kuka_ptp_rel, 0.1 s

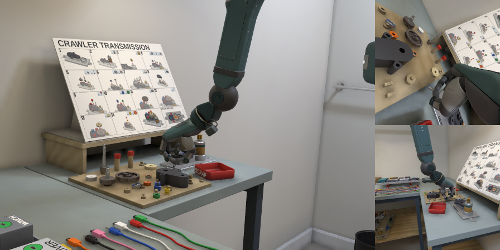R joints 4 68 102 -33 -18, 614 -39 25, 10 -19 -98, 98 17 7, 0, tips 18 37 107, 19 53 108, 7 44 66. Torso joints 852. Base. Camera 125 1036 336, 39 -91 -17, -92 -40 5

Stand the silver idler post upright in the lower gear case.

PTP_REL {A1 0.04, A2 0.56, A3 -0.44, A4 -0.11, A5 -0.03}
